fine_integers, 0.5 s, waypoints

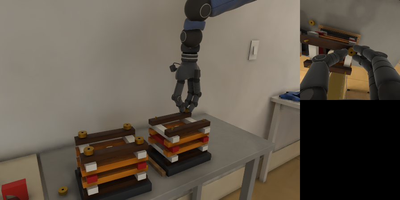R 672 -301 180, 1 0 -100, -12 -99 -1, 11, tips 0 -16 175, 15 17 177, -15 18 177. Base. Camera 261 379 456, 63 -72 -31, -75 -66 2
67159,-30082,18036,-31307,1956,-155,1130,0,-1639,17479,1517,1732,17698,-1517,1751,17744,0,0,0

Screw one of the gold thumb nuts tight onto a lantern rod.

67281,-30210,17995,-26606,16550,-121,0,0,-357,16989,1517,616,17319,-1517,513,17335,-12,12,2
